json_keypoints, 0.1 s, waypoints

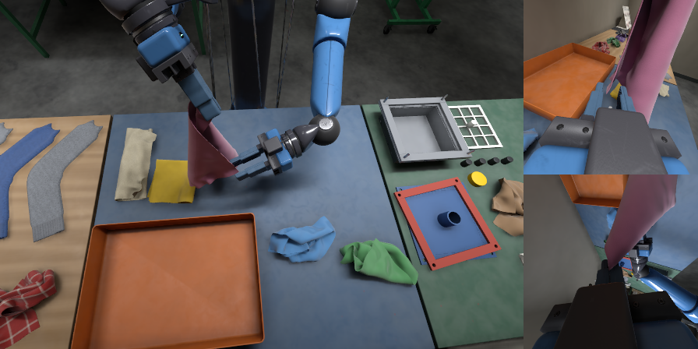R 486 -59 380, 43 50 -76, -84 -8 -53, 6. L 508 -17 186, 38 -90 -24, -92 -39 -1, 28. Base. Camera 738 10 704, -39 5 -92, 0 100 6
{"right": {"points": [435.5, -118.3, 470.8, 497.3, -57.6, 386.8, 475.7, -59.7, 373.3]}, "left": {"points": [462.6, 90.2, 214.6, 485.4, -26.5, 185.6, 530.0, -7.9, 185.8]}, "base": [0.0, 0.0, 0.000]}

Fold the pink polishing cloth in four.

{"right": {"points": [434.6, -119.0, 471.2, 494.2, -58.5, 385.8, 477.0, -60.2, 375.0]}, "left": {"points": [463.6, 88.0, 215.0, 485.9, -28.8, 185.9, 530.6, -10.3, 186.1]}, "base": [0.2, 0.0, 0.000]}
